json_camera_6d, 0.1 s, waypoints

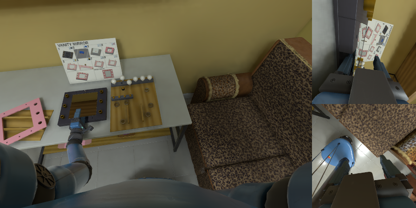R 511 494 595, 0 54 84, 90 37 -24, 94. L -495 65 948, -15 -77 62, -2 -63 -78, 62. Base. Camera 884, 0 -54 -84
{"right": {"position": [0.511, 0.494, 0.595], "rotation": [0.442, -0.752, 0.489, 0.897, 0.372, -0.239], "gripper": 0.094}, "left": {"position": [-0.495, 0.065, 0.948], "rotation": [-0.988, 0.132, -0.083, -0.018, -0.628, -0.778], "gripper": 0.062}, "base": [0.000, 0.000, 0.000]}

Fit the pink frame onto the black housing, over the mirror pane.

{"right": {"position": [0.511, 0.494, 0.595], "rotation": [0.435, -0.755, 0.491, 0.900, 0.363, -0.239], "gripper": 0.094}, "left": {"position": [-0.491, 0.087, 0.931], "rotation": [-0.988, 0.132, -0.084, -0.018, -0.630, -0.776], "gripper": 0.062}, "base": [0.000, 0.000, 0.001]}
